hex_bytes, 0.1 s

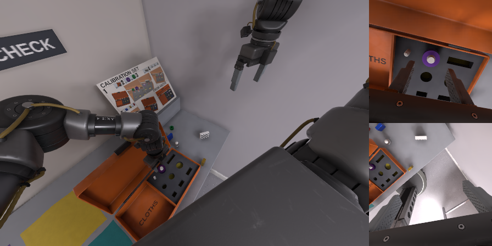R 220 229 404, 0 100 0, 87 0 50, 110. L -119 582 254, 0 100 0, 55 0 84, 56. Base. Head -30 48. Camera 706, 0 74 67, 100 0 0

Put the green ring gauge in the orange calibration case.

8008008008008008000007FC7FD7FF8008008007DD800800800800800
